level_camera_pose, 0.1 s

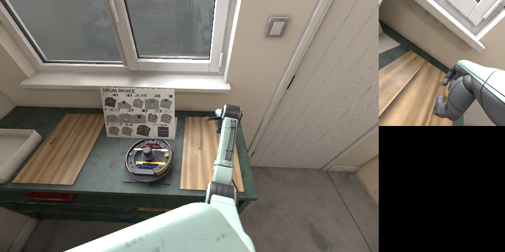R 165 712 633, -2 100 0, 8 0 100, 17, tips 22 31 129, 23 82 130, 8 53 89, -14 48 79. Base. Head 70 48. Camera 804, 0 74 67, 100 0 0
R541678408498600500508500600017t500500500i500500500m500500500r500500500 B500500500 E500500

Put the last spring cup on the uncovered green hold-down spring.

R552686412500600500509500600017t500501500
